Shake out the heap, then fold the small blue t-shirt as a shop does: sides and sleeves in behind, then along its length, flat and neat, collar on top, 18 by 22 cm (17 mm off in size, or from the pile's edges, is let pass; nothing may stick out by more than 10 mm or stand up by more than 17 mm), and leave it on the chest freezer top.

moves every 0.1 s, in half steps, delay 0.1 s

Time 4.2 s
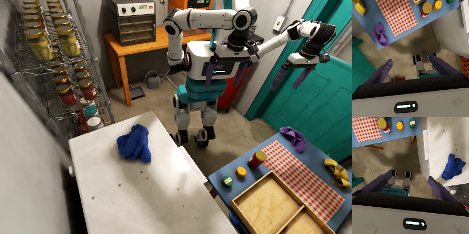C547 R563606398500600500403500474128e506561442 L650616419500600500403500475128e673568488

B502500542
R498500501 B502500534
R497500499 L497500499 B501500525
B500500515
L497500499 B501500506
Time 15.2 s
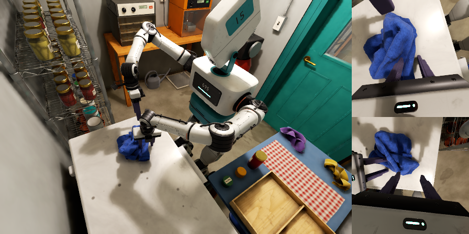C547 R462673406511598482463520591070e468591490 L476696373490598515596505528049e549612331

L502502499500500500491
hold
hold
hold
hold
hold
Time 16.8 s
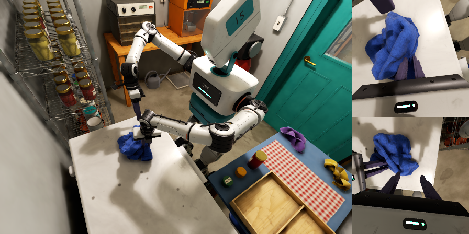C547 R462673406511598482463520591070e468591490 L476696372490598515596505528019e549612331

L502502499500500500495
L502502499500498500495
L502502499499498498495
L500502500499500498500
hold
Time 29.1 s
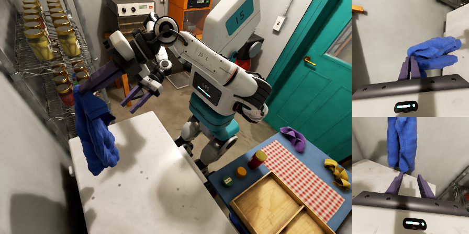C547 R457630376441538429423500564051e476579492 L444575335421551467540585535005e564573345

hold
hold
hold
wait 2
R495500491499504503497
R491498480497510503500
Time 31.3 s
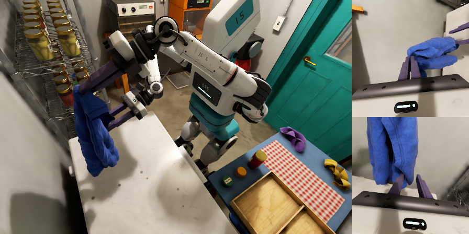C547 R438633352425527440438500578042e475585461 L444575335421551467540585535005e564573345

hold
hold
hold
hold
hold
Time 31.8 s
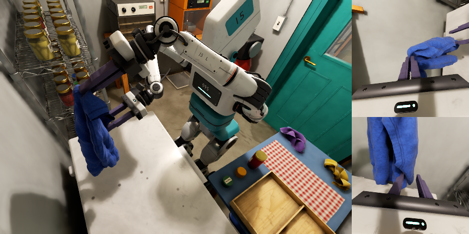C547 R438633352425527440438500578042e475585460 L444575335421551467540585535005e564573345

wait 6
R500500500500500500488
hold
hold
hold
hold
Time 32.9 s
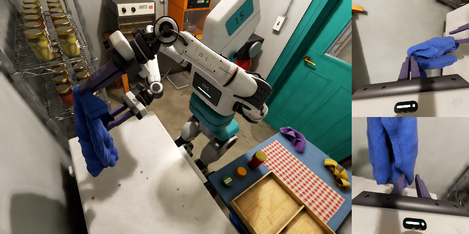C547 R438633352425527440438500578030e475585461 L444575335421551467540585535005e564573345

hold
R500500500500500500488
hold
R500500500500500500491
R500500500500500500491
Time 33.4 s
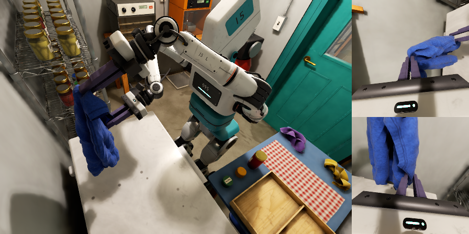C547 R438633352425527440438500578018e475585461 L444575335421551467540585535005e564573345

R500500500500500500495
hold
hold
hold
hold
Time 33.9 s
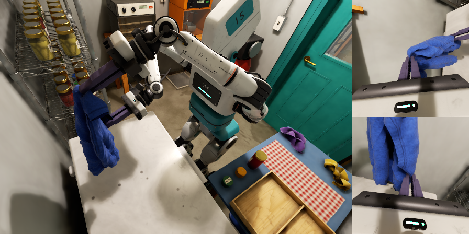C547 R438633352425527440438500578008e475585461 L444575335421551467540585535005e564573345

hold
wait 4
R497496505506500505500 L505500496
R495490510513498508500 L511500494498502501500
R494482514521496512500 L516498491496504501500
R491476519526494515500 L519498488496506501500
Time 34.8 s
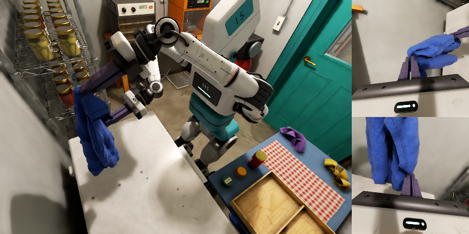C547 R437632353424528441437494578003e476583461 L445575335421551467540585534005e566573344

R488470523527494519500 L521498487497508503500e532498475
R488468523527494519500 L521500487495506504500
R490466522529494518500 L521500487494506502500
R488464523529492518500 L519500488496506501500
R488460523526492517500e506484532 L517500488497504503500
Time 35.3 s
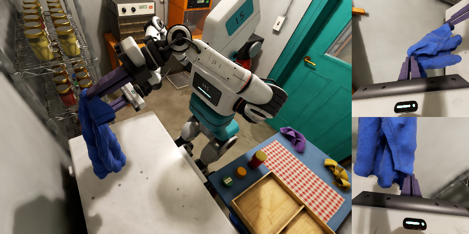C547 R435624359423529443436465569003e481575467 L451575331418548470541587528005e573573337

R489458525526492517500e504488532 L517500488497504503500
R489456525528492516500e505488534 L517502488497504503500
R491452524529490518500e503492535 L515506489499504504500
R491448524527490519500e501494537 L513512489499502504500
R489444525525488519500e499498538 L513520488497502503500
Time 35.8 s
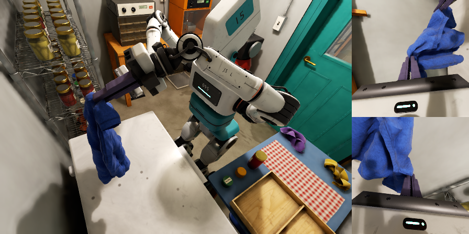C547 R432612366423531445439439551003e482572476 L456576328415545472539589524005e580575332

R489440525525488519500e504496539 L513524489497502503500
R489438525525488519500e513488536 L513530489499502504500
R491436524525486519500 L512534490499502504500
R491436524525486519500 L510534491499502504500
R494448521519490515500 L507528496
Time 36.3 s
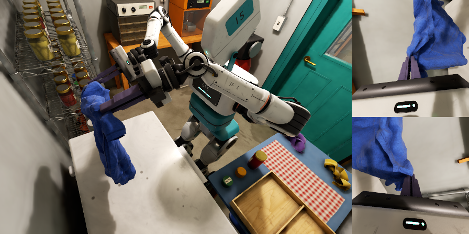C547 R429596372424531443447419527003e485569486 L459583325413541473536591522005e587579326

R496462514514492510500 L505520496499500503500
R496480508508496506500 L503512497
hold
R500498500
hold
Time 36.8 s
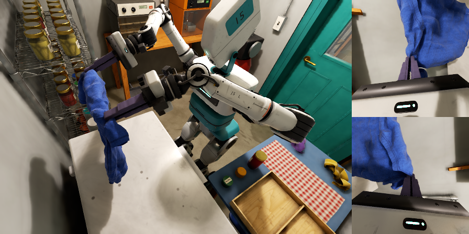C547 R427587376425531442453413514003e487568490 L461588324412539473534591522005e589581323

hold
hold
hold
hold
hold
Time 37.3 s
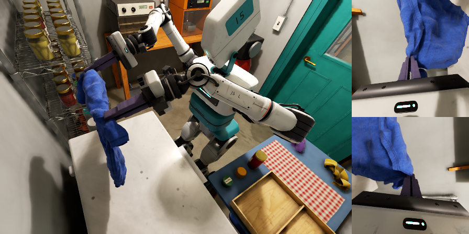C547 R428587376425531442453413515003e487568490 L460587324412540473534591522005e589581323

hold
hold
hold
hold
hold
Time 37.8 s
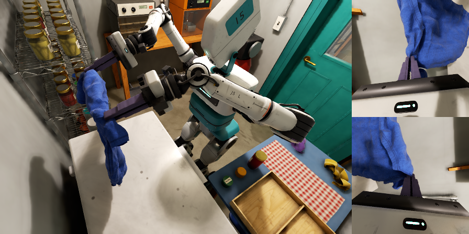C547 R428587376425531442453413515003e487568490 L460587324412540473534591522005e589581323

hold
hold
hold
hold
hold
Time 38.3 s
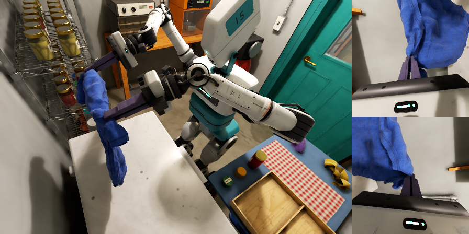C547 R428587376425531442453413514003e487568490 L460587324412540473534591522005e589581323

hold
hold
L500498500
R500490500e503490501 L500490500e501486502
R500474500e503472501 L500474500e501470502
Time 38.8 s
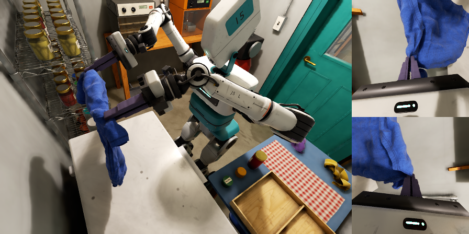C547 R428587376425531442453413515003e487568490 L460587324412540473534591522005e589581323

R501458502e501460502 L501458502e501460502
R501450502e500458500 L500448500e499456503
R500452500e500458500 L500450500e499458503
R500458500e500458500 L500458500e500460500
R500460500e500458500 L500462500e502460499
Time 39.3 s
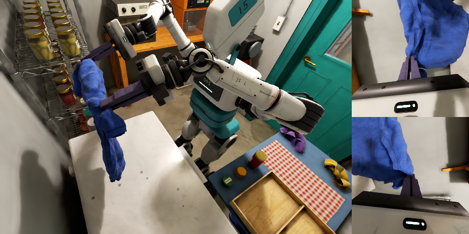C547 R428576376425531442453413514003e487558490 L460576324412540473534591522005e589571324

R500468500e498460501 L500468500e503462497
R500484500e498474501 L500482500e503474497
hold
hold
hold
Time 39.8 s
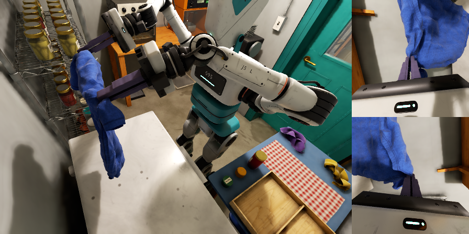C547 R428570376425531442453413515003e487550490 L460570324412540473534591522005e589563323

hold
hold
L500500500
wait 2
R500518500495492497500 L500572500495486497500
R500534500490484495500 L500632500490474495500
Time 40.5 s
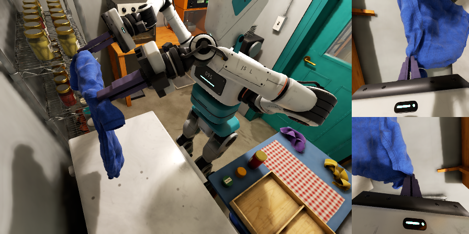C547 R428570376425531442453413515003e487550490 L460570324412540473534591522005e589563323

R496528501492488494500 L496600501492480496500
R493524498 L495548497e486500502
R480586483 L479590481e474526489
R460650473 L459650471e455558477
R463622476 L462622479
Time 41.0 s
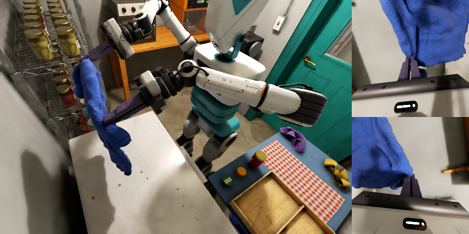C547 R426582375430530435449415515003e480556493 L459595323418540460534591522005e584566323

R490528495 L491530497
R539398523 L539398523
R565322540 L565322538e560426529
R550368530 L550370530
R511472507 L511472507
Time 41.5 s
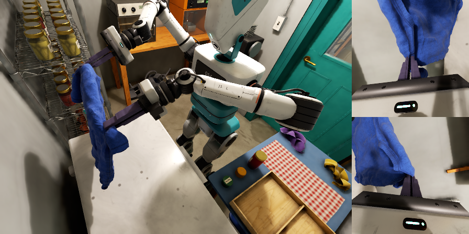C547 R428578376430530435449415515003e482555495 L461592324417540460534591522005e586565323

R458600473 L460600473
R434674458 L434676458e439568473
R455634470 L452634473
R492532496 L491530497
R538402526 L539400523
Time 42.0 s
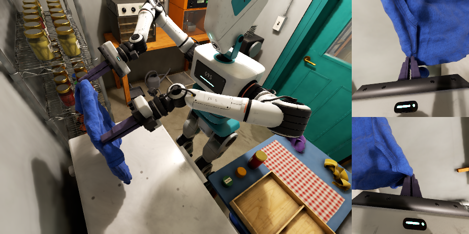C547 R420597371430530435449415515003e475562489 L453611320418541460534591522005e579573320

R563326539 L565326538e560428529
R549370529 L549372529
R513472507 L511472507
R457600476 L458600473
R432676459e435556454 L434676458e439566473
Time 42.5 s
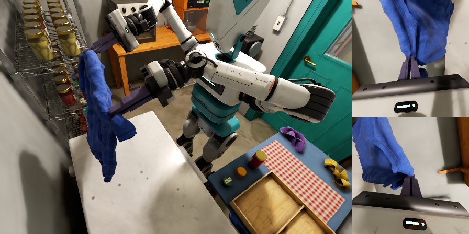C547 R431572377430530435449415515003e485553496 L463586326418540460534591522005e588563324

R456634468e451548463 L452634473
R491538492e486514490 L488538495
R522442516 L521442514
R533396523 L533396519
R523424514 L523424514
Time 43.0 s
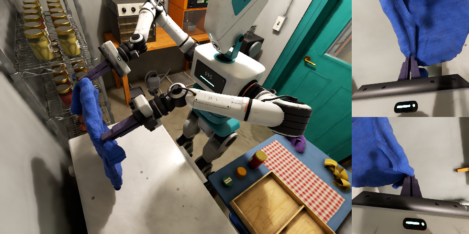C547 R423592372430530435449415515003e477559490 L455606321417540460534591522005e581570321

R508474504 L508474504
hold
hold
hold
hold
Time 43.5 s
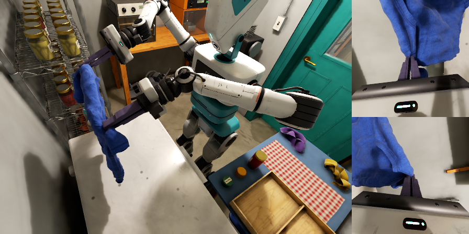C547 R425582374430530435449415515003e481555493 L458596323418541460534591522005e584567322

hold
hold
hold
hold
hold
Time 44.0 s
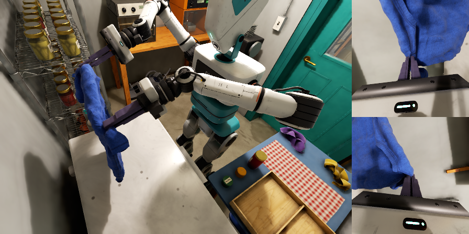C547 R426582374430530435449415515003e481555493 L458596323418541460534591522005e584567322

hold
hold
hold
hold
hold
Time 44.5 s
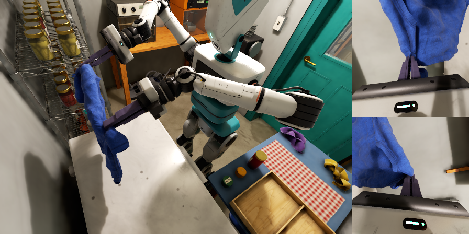C547 R426582374430530435449415515003e481555493 L458596323418541460534591522005e584567322

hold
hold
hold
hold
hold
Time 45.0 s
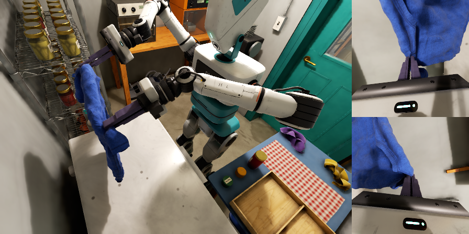C547 R426582374430530435449415515003e481555493 L458596323418541460534591522005e584567322

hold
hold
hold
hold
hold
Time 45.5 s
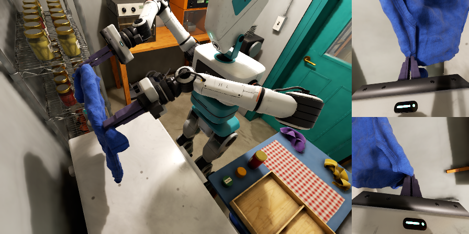C547 R426582374430530435449415515003e481555493 L458596323418541460534591522005e584567322

R486502494 L486504494499500503500
R469506487501500502500 L469508487497502503500
R451512478499502504500 L450516480497502505500e468512504
R441516473500502506500 L440520475496502508500e460518506
R438520471500502506500 L437524474496502508500e455526504
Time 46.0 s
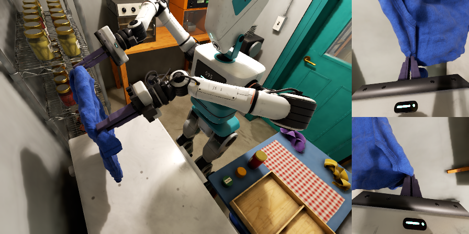C547 R419583372429529435450415515003e479557489 L452598321417539461533592521005e579568323

R440524471500502506500 L437528474496502508500e454532502
R440524471498500507500 L438530471496502508500e455534504
R442526470498500507500 L440532471496502508500e456536506
R442528470500502506500 L442534470
R446530469500502506500 L446536469497500505500
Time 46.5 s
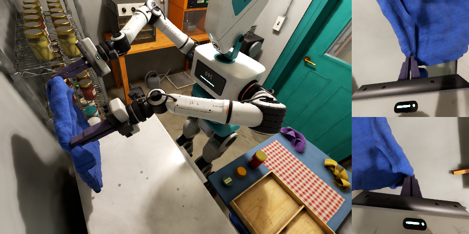C547 R403590363427525436455412516003e474564478 L435606313414532461527595517005e567576324

R448534468500500506500 L448538468497500505500
R448536468500498506500 L449540470497502505500
R452538469500498506500 L451542471
R461544475 L460548473497500503500
R487550492501500502500 L486552490499498503500
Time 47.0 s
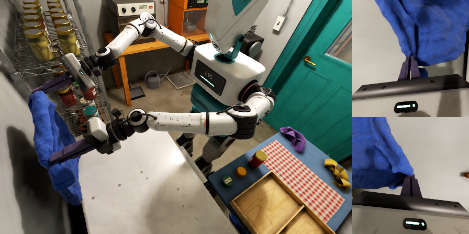C547 R388600354426521436460410516003e469574465 L421617304412529461525596515005e554588328

R516554510504498501500 L515552508502498499500
R539546525506498498500 L539540523503500497500e526504475
R553538534506500498500 L552532532503500495500e535492472
R558534536505500496500 L556530532503500495500e537494471
R556534537507500496500 L555532533504500492500e534492476
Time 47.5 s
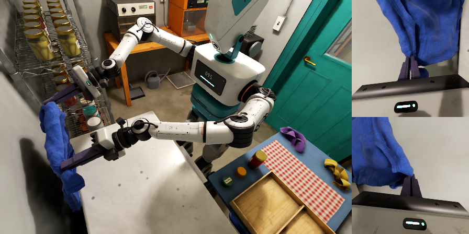C547 R393613357427524436460409512003e466579470 L425629307413530461526595516005e557593324

R555538535507500496500 L553534534504500492500
R555540535506500494500 L553536534504500492500
R555538535506500494500 L552538532504500492500
R555538535508498493500 L552538532504500492500
R555538535508498491500 L553538534505500494500
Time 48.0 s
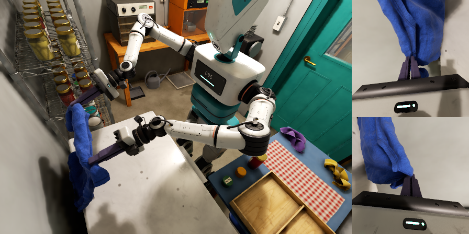C547 R409623367428530438456410507003e465578480 L440639316415537462532593520005e566593318

R555536535506500492500e505490523 L553538534504500492500e522500489
R555538535506500492500 L552538532506500492500e517496493
R555538535508500491500 L552538532506500492500
R555540535508500491500 L552540532506500492500
R555542535508500491500 L550542530504500492500
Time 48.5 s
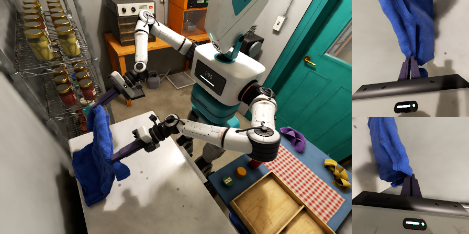C547 R424633377431539439450414501003e466576487 L454649326418544464537590524005e572594315

R553544534507500489500 L547542529503500491500
R553546534509500489500 L547544529505500490500
R552548532509498489500 L547548529506500492500
R551548530507498489500 L545550528506500492500e503512497
R550550530507500489500 L542552527505500490500
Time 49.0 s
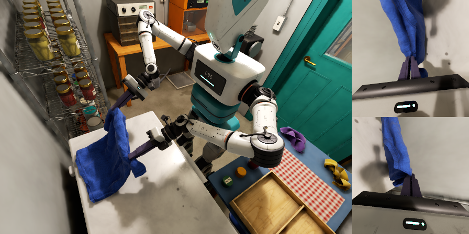C547 R439645387435550442442419495003e466577490 L468661334421552467544585528005e575598312

R550552530508500487500e492518502 L542550527505500490500
R550554530510500486500e488528508 L542550527505500490500
R550552530508500487500 L541550525507500489500
R550552532508500485500 L539546523507498489500
R550552532510500484500 L539542523507500489500
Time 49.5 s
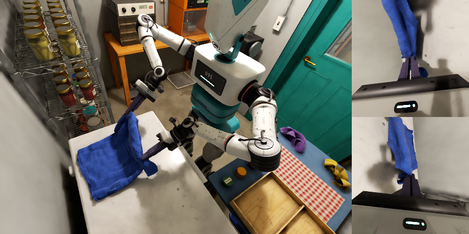C547 R452659395442561446433426489003e463583492 L479675341426560470551580532005e576603312

R552552532509502482500 L537538524507500489500
R552552532509502482500 L536536522507500487500
R553550534510502480500 L534532523507500487500e496500501
R553550534512502477500e494520502 L532528521507500487500
R542540527509502481500e494530506 L526522517507500489500
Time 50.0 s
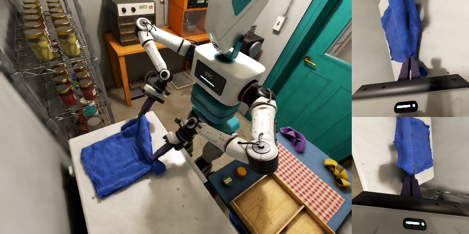C547 R466673404452574453422439484003e462587491 L489685348433569474559572537005e576606311

R529528518507502487500e493526504 L518514511506500492500
R516514510504502492500 L510508505
hold
R500500500
hold
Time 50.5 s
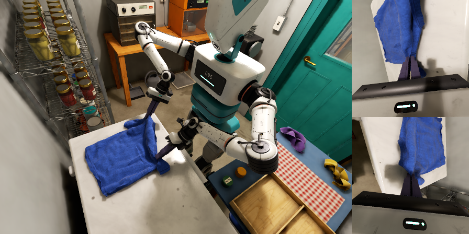C547 R473680409460581458416449483003e461592491 L494688350437574476563567540005e576606311

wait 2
R505512503503500495500 L503510501501500497500
R508524504506500492500 L506522505504500492500
R508528506505500490500 L506528505506500492500
R508526506505500490500 L506526505504500492525
R506516505 L505516503503500495500
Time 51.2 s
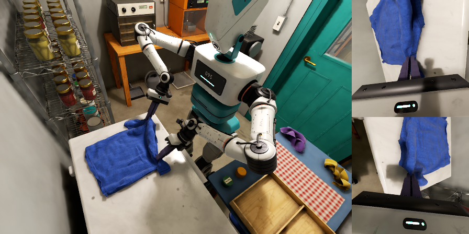C547 R474684409463584460413454482003e460593491 L494692351439577478565563542005e575607311

R503506501
hold
hold
hold
hold
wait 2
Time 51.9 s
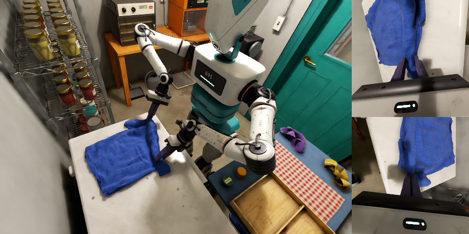C547 R475686410465586461412456481003e460594491 L495694351441578479567561542030e575608312

hold
L503498501
L508492504
L514484506501500497503
L524474509504500492500
L530466514507500489505
L527460512508500487500
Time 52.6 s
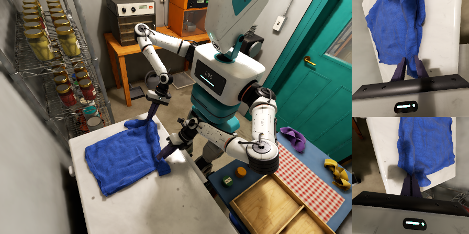C547 R475686410465585461412456481003e460594491 L498691353443580480568559543030e577605311

L525456511510500484508
L518454509511500482500e516448503
L515454508512500479505e514448506
L510452505514500477500e513456507
L508454506516500476500e507464508
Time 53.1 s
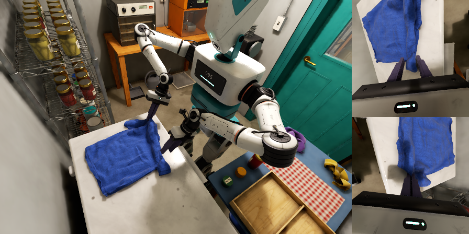C547 R475686410465585461412456481003e460594491 L504679355456589488576544548043e581592311

L506464505514500479500
L503474503510500484500
L501486502506500492500
L501498502501500497503
hold
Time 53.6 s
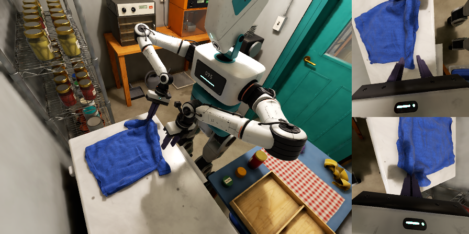C547 R475686410465585461412456481003e460594490 L505670356471596498582526552043e582587313

hold
L500500500
hold
hold
hold
L496508501500504494497
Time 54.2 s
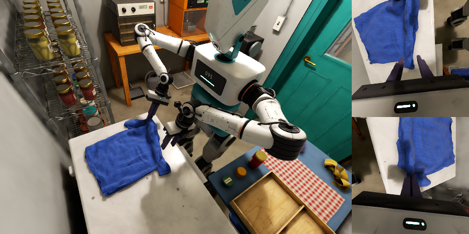C547 R475686410465586461412456481003e460594490 L505670356471596498582526552046e582587313

L492518502500508487500
L487530506498514482500
L486536509499518477493
L486542509498518475500
L485544507497516478500
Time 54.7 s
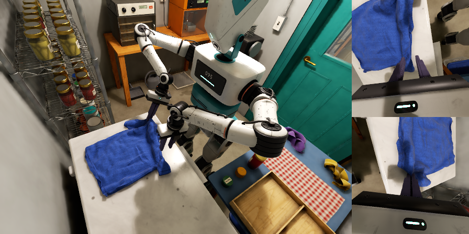C547 R475686410465585461412456481003e460594490 L502677358486599500590512542036e573589315

L489546506498514482500e449520525
L491546505500512487500
L493546504499506492500
L495548504499502496497
L497548503500502500497
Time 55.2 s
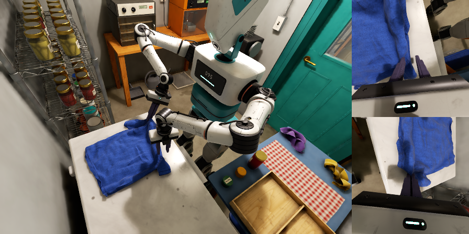C547 R475686410465586461412456481003e460594490 L500690359500600500595500532036e560596321

L499546503501500502497
L498538501
L500528500e493508504
L500514500
L503512501
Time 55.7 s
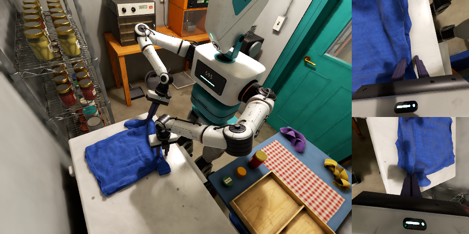C547 R475686410465585461412456481003e460594491 L499698360499600500595501532033e557601322

hold
hold
hold
L502512499501502497494
hold
hold
